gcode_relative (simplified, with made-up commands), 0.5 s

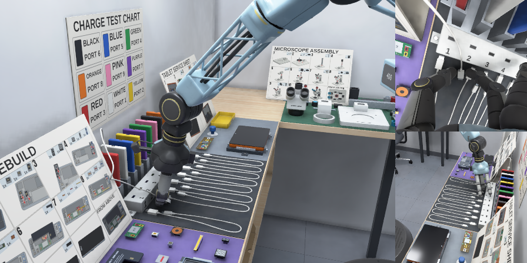R 808 139 32, 22 -12 -97, 8 -99 14, 20, tips 0 -23 175, 30 125 157, 0 20 178, -30 125 157. Base. Camera 640 1054 574, 7 -93 -36, -100 -8 1

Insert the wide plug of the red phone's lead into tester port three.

G91 G1 X0.5 Y-0.1 Z-3.2 A0.4 B-0.2 C0.0 S19.1
